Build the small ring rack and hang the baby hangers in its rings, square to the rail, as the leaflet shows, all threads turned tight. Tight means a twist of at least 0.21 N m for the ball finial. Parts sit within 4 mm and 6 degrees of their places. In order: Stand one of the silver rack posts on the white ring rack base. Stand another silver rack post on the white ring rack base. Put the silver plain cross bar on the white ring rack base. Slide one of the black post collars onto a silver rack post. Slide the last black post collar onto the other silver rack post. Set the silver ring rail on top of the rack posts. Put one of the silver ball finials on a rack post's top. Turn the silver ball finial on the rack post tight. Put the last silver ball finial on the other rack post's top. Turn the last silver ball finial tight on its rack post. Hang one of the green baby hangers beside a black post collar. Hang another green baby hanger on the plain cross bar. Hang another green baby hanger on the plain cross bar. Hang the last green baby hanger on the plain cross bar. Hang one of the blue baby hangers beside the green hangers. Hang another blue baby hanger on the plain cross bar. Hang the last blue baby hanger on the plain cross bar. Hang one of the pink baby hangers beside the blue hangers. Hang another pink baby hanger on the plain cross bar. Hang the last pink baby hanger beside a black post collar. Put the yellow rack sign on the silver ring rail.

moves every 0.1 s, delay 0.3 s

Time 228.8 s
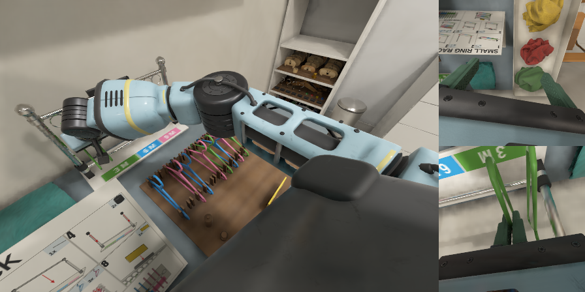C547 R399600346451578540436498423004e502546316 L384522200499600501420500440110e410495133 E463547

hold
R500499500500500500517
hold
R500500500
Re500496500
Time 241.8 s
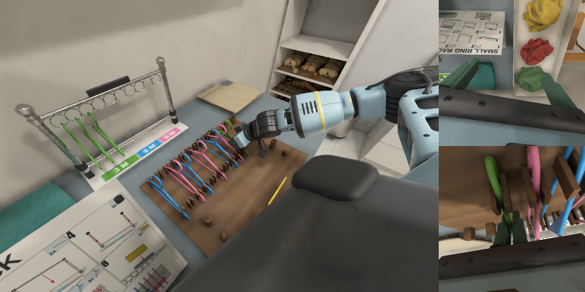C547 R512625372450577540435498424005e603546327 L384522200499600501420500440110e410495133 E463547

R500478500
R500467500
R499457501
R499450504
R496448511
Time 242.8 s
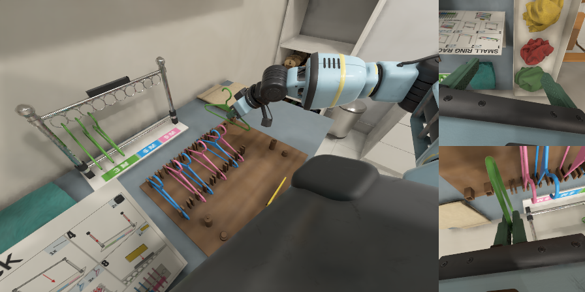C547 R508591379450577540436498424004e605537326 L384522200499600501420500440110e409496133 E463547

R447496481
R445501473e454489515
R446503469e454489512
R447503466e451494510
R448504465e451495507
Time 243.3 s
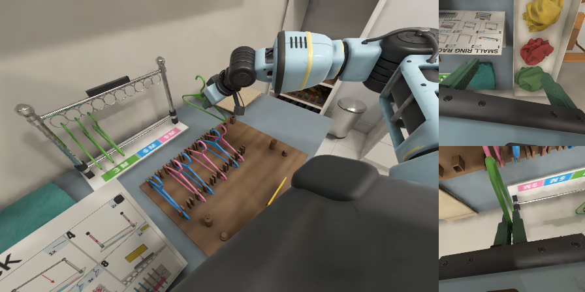C547 R483585374451577540436499424004e584530335 L384522200499600501420500440110e410495133 E463547

R448504466e449496504
R447504468e446499501
R446508469e443501497
R449510471e445504494
R454513472e450506492
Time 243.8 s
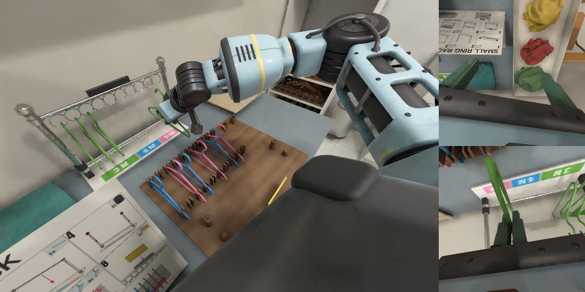C547 R454587356451577540436499424004e556528338 L384522200499600501420500440110e410495133 E463547

R463509478
R476508485
R487503492
R495502497
hold
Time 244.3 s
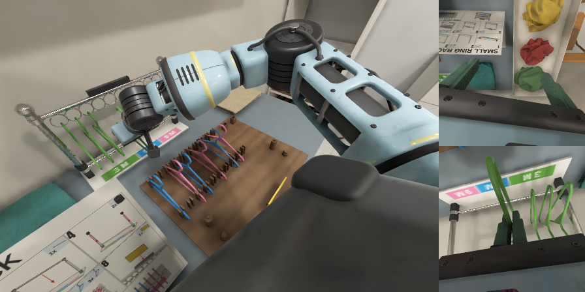C547 R432593343451578540435499424004e533530334 L384522200499600501420500440110e410495133 E463547

hold
hold
R495503504
R489506510
R480508517500499500500
R473507523
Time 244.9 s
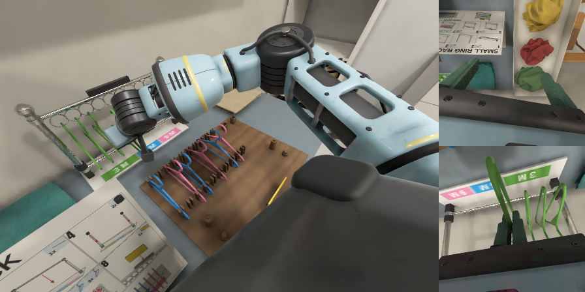C547 R431593343451577540436499424004e531531334 L384522200499600501420500440110e410495133 E463547

R472505523e474508489
R474503521
R478502518
R482503514
R486505512
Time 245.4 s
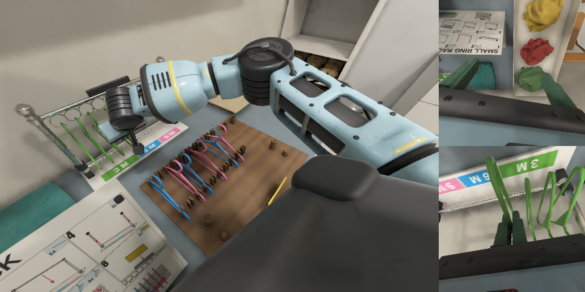C547 R419597353451578539436498423004e520537329 L384522200499600501420500440110e410495132 E463547

R489507510
R493510506
R496510503
hold
R500502500
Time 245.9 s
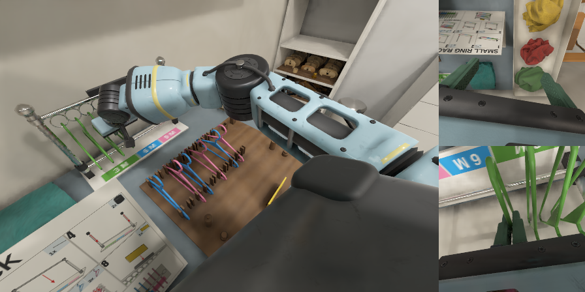C547 R410600360451578539436498423004e512542325 L384522200499600501420500440110e410495133 E463547

hold
hold
R500500500500500500517
hold
hold
hold
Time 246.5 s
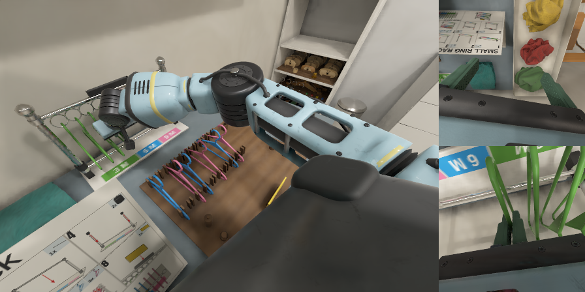C547 R410602360450577539436498423004e511544324 L384522200499600501420500440110e410495133 E463547

R502497498
R506491495
R511482491
R516474486e519476511
R522468481e524471512
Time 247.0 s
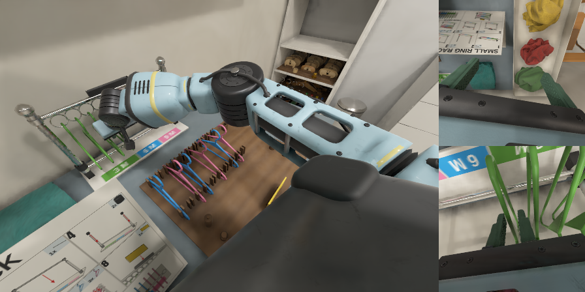C547 R410601359450577539436498423021e513542325 L384522200499600501420500440110e410495133 E463547

R528466476e530469512
R534470470e532472511 Le500500500
R540478462e535476510
R543485456e533481508
R544489454e531483506
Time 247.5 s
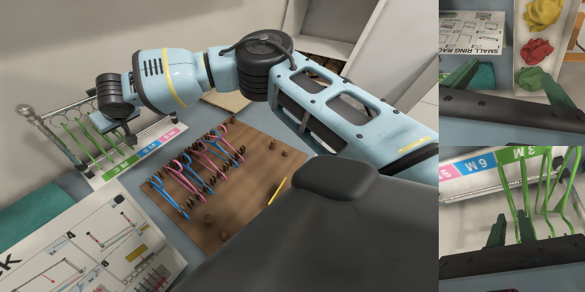C547 R422586350450577540436498423021e527528332 L384522200499600501420500440110e409495133 E463547

R543493454e525488504
R543498453e520490502
R543509455e514498502
R541522459499501500500e508505503
R536537464e501515505
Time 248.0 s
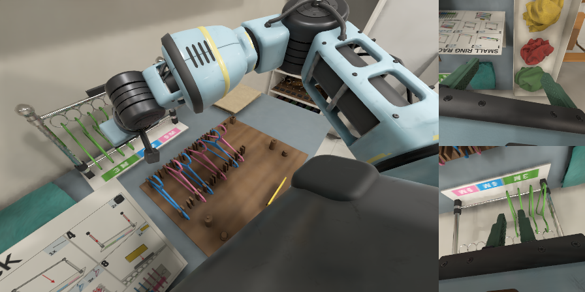C547 R445579326450577540436499423021e542519335 L384522200499600501420500440110e409495133 E463547

R530548471e494528506
R524554478e490536505 Le500500500
R518555484500500500500e488538503
R510550491e489535501
R499540500
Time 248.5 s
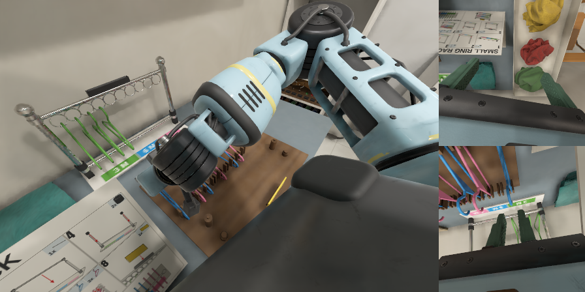C547 R464596307450577540436498423021e542530337 L384522200499600501420500440110e410495133 E463547

R490532508
R485529512
R485524512e494513498
R488519510e494508498
R492511506
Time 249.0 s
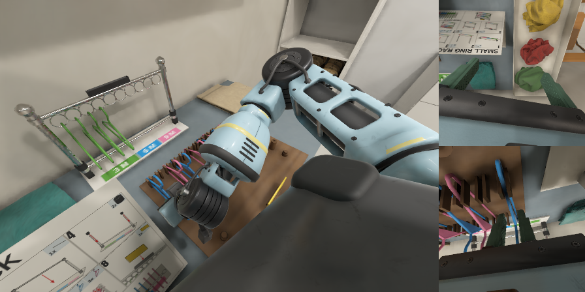C547 R465619306451577540435499424021e538545337 L384522200499600501420500440110e410495133 E463547

R497505502
hold
hold
R500499500500500500478
hold
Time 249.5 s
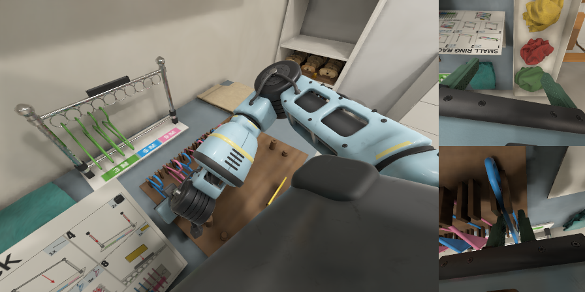C547 R460626310451577540435498424021e536548336 L384522200499600501420500440110e409495133 E463547

hold
hold
R500499500
R500492500
R500482500
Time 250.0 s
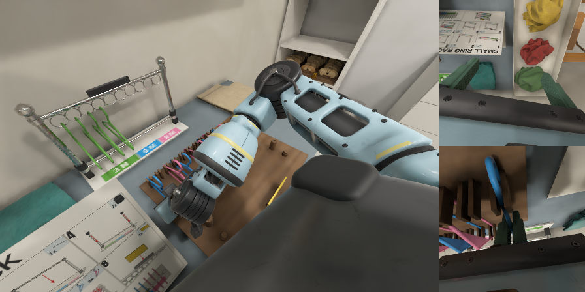C547 R460626310451577540435498424005e536548336 L384522200499600501420500440110e410495133 E463547

R500469500e505478502
R500459502e506468501
R497452512e513464501
R493450524e519463501
R487452536500500499500e522467500
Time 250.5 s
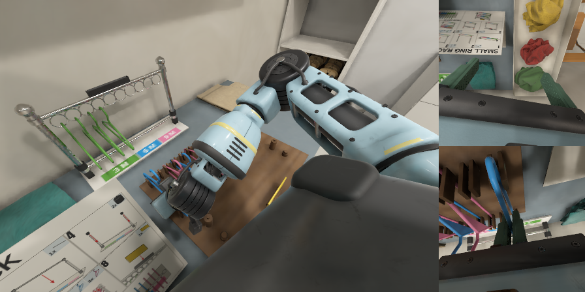C547 R460613310450577540436498424004e538539337 L384522200499600501420500440110e409495133 E463547

R482456545e518472498
R474467550e509482498
R468480552e494493497
R465498548e484504498
R466511543e477512498
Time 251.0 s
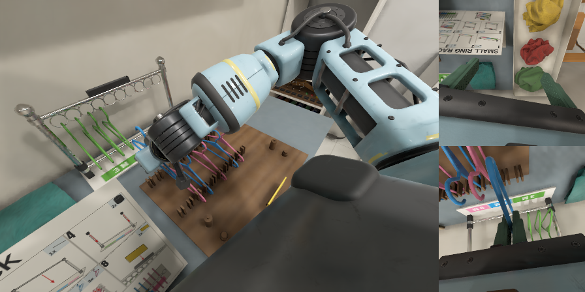C547 R452589330451578540436499423004e547523336 L384522200499600501420500440110e409495133 E463547

R475516530e480513498
R485513517
R493508507
R498502502501500500500
R500501500
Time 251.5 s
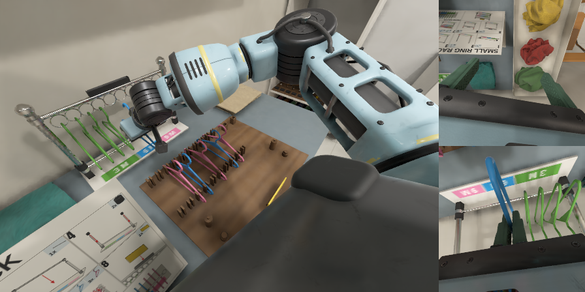C547 R438592349451578540436498423004e538527335 L384522200500600500420500440110e410495133 E463547

hold
R499501500
R495503504
R490506509
R481508516
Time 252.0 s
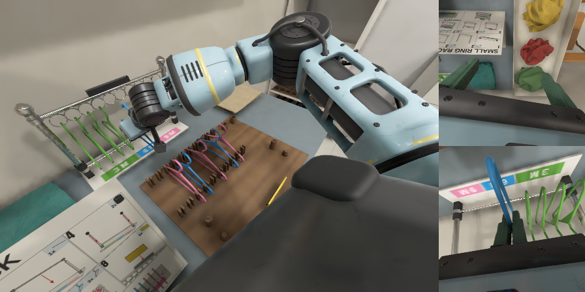C547 R437593349451577540436499423004e537527335 L384521200499600501420500440110e410495133 E463547

R473509522
R471506523e474512491
R474503521e475509490
R478501518e478508490
R482504515
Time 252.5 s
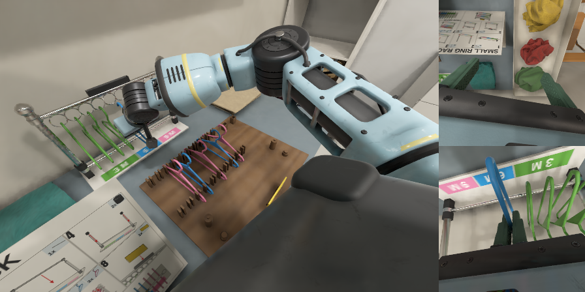C547 R426597358451578540436499423004e527533332 L384522200499600501420500440110e410495133 E463547

R485504512
R489509509
R493510506
R496510503
R498506501
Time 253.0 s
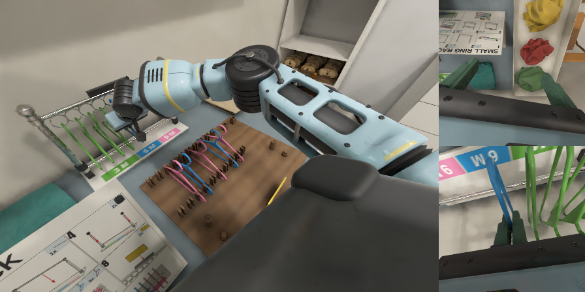C547 R417600366451577540436499423004e517539328 L384522200499600501420500440110e409495133 E463547

hold
hold
hold
R501500500500500500517
hold
hold
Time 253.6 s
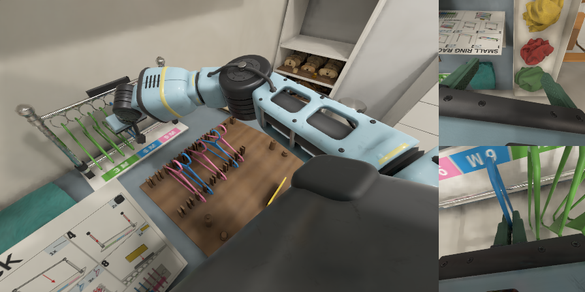C547 R415603367451577540436499423004e515542327 L384522200499600501420500440110e409495133 E463547

hold
R502497498
R505491495
R510482491
R516474486e519474509
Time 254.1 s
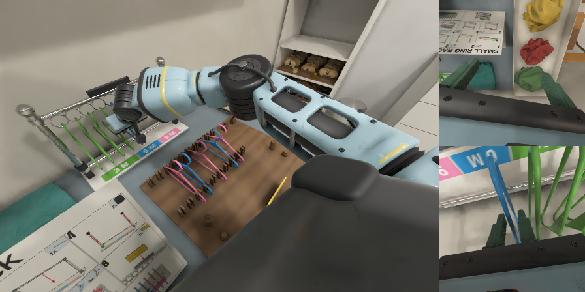C547 R416603367451577540436499423021e516541327 L384522200499600501420500440110e409495133 E463547

R524468482
R530468477
R538471472
R547479469e546477510
R553485469e549480508
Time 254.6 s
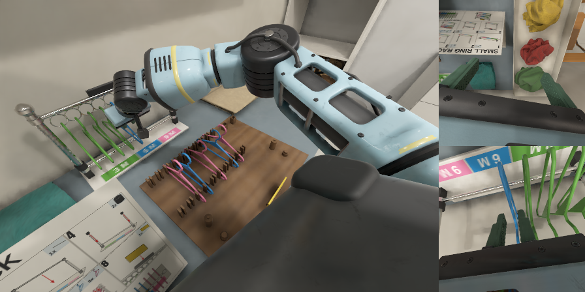C547 R426588358450577540436499423021e529528332 L384522200499600501420500440110e410495133 E463547

R556488471499500500500e550483505
R557492472
R559498473
R557509473
R553523473e542512501
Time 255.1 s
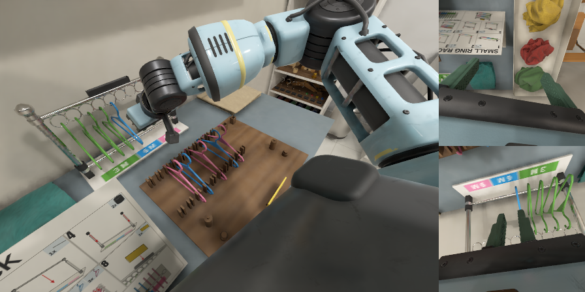C547 R454579342450577540436499423021e555518336 L384522200500600501420500440110e409495133 E463547

R545537475e529518501
R536547477499500500500e520528503
R527553480e510534505
R520555485e502534504
R510550492e495530504
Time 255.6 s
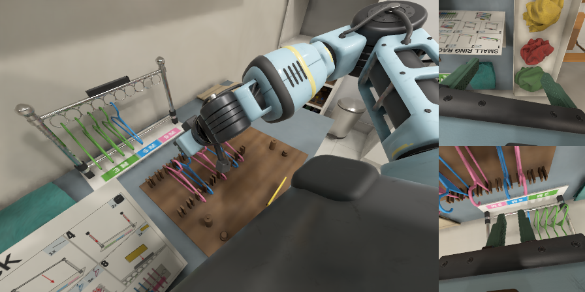C547 R480593329450577540436498423021e574527337 L384522200499600501420500440110e409495133 E463547

R499540499e489526503
R489532507e485518503
R485529512e482515502
R485524513e485511502
R488519510e488510501
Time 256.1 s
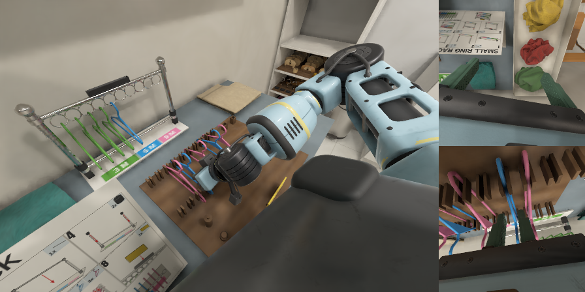C547 R483617326450577540436498423021e571542339 L384522200499600501420500440110e409495133 E463547

R492511506e491507500
Re496502500
hold
hold
hold
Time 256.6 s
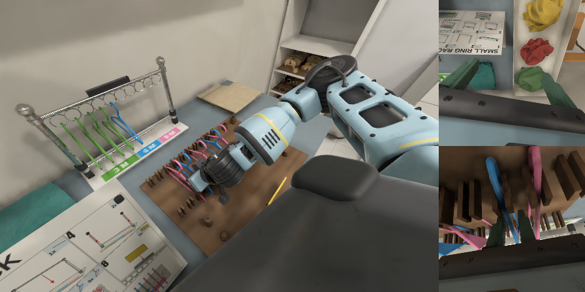C547 R478626331450577540436498424021e565546339 L384522200499600501420500440110e410495133 E463547

R500500500500500500478
hold
hold
hold
hold
hold
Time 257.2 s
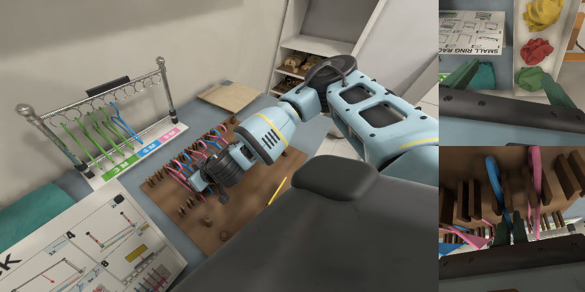C547 R478626331450577540436498424005e565546339 L384522200499600501420500440110e410495133 E463547

R500496500
R500489500
R500478500
R500466500e506478499
R499458505e509472498
R496456513e510469497
R487460522500500499500
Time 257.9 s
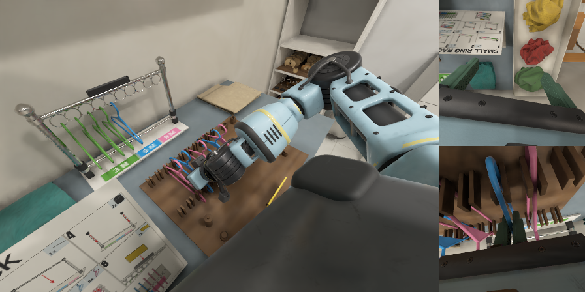C547 R478619331450577540436498423004e567540339 L384522200499600501420500440110e410495133 E463547

R474467530
R460475533e473483499
R451482533e462487499
R447487530501500500500e457492498
R450493527e455497496
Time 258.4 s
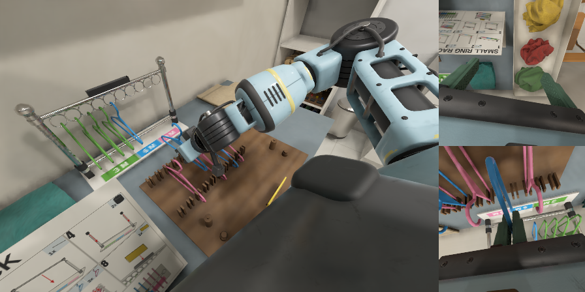C547 R470598341451577540436499423004e564527338 L384522200499600501420500440110e409495133 E463547

R460498521
R473498514
R485499508
hold
hold
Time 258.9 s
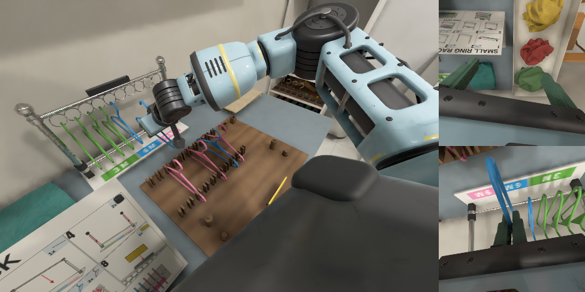C547 R445593355451578540436499423004e544525336 L384521200499600501420500440110e410495133 E463547

hold
hold
hold
R500501500
hold
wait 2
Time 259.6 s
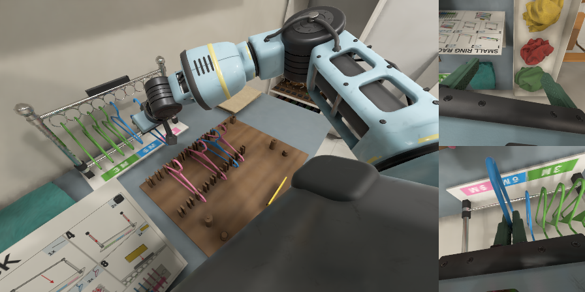C547 R443593356451577540436499423004e543526336 L384521200499600501420500440110e410495133 E463547

R496503504
R489506510
R480508517
R473507522e473510494
R471505523e471510492
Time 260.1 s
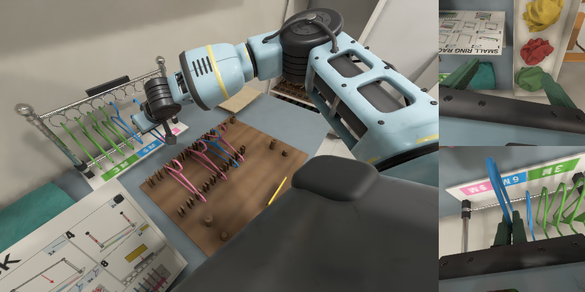C547 R440594358451577540436499423004e540527336 L384521200499600501420500440110e410495133 E463547

R474502521e473511492
R478502518e476511492
R482503515
R485505512
R489509510
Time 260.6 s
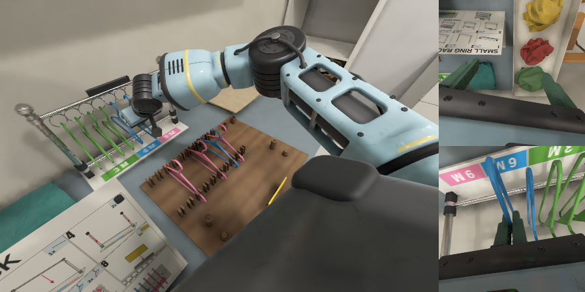C547 R427597369451578540436499423004e526533332 L384521200499600501420500440110e410495133 E463547

R493509506
R497509503
R499507501
hold
hold
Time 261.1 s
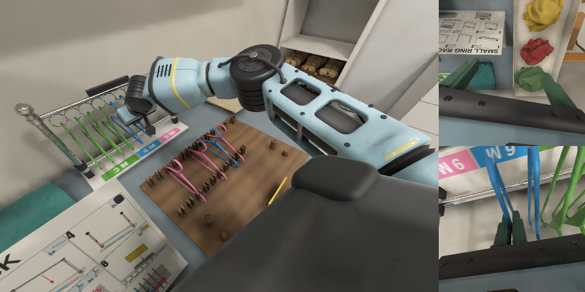C547 R422602374451577540436498423004e520539329 L384521200499600501420500440110e410495133 E463547

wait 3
R500499500
hold
R500499500
hold
hold
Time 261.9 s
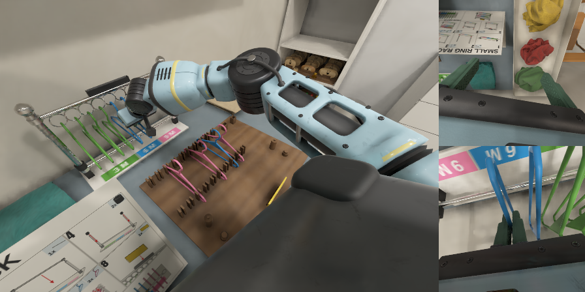C547 R422602374451577540436499423004e520540329 L384521200499600501420500440110e410495133 E463547

R500500500500500500517
hold
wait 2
R502497498
R506491495
R512481491
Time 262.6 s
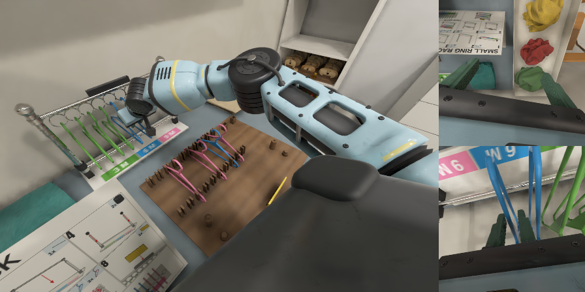C547 R422602374451577540436499423021e520539329 L384521200499600501420500440110e410495133 E463547

R518472486e523473508
R526467482e532467509
R536468479e540468509
R546476479e549474509
R556485480e556481508
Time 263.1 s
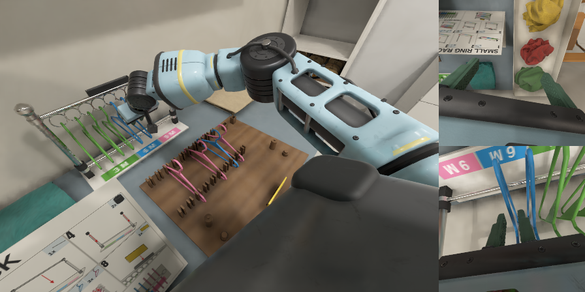C547 R428593369450577540436499423021e530529333 L384522200499600501420500440110e409495132 E463547

R562491481
R565497481
R565502481499500500500
R564507483e564507495
R563515485e562513491
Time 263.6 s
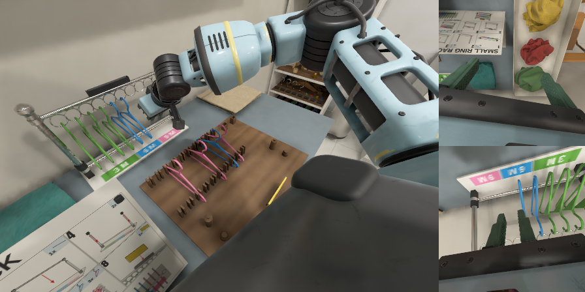C547 R456582358450577541436499423021e561520337 L384522200499600501420500440110e409495133 E463547

R561522487e562527488
R560530490
R557534493
R549539497
R538543502
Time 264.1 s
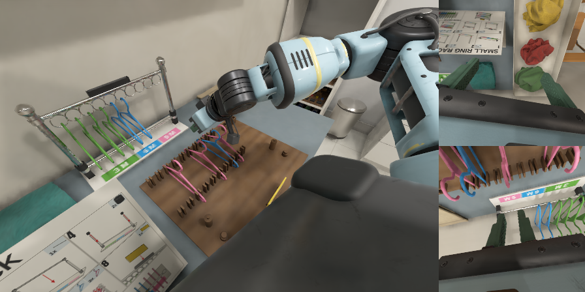C547 R489590350450577540436499423021e595531331 L384522200500600501420500440110e409495133 E463547

R520543508
R502539512
R489534514
R483531515
R483525514500501501500
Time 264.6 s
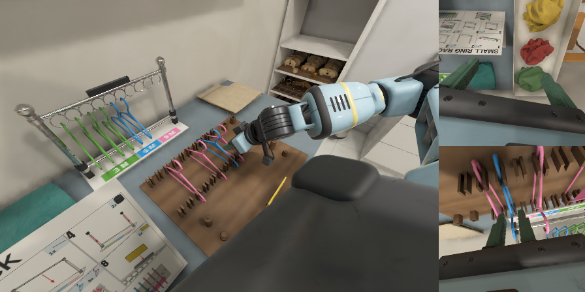C547 R509611351450577541436499423021e607542325 L384522200499600501420500440110e409495133 E463547

R487519510
R492512506
R497505503
hold
hold
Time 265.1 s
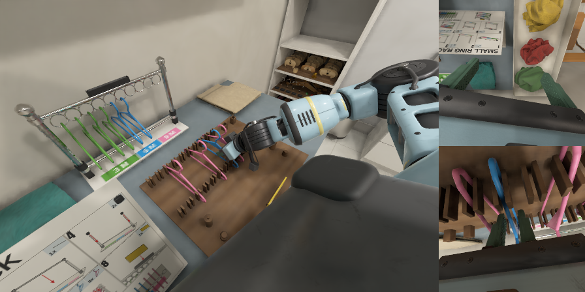C547 R501625358450577541435498424021e596546332 L384522200499600501420500440110e410495133 E463547

R500500500500500500478
hold
hold
hold
R500496500
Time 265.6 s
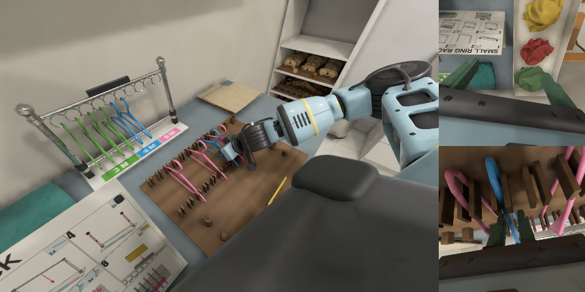C547 R501626359450576541435498424007e595546332 L384522200499600501420500440110e410495133 E463547

R500489500
R500478500
R500466500
R497457500
R492451501e503481498
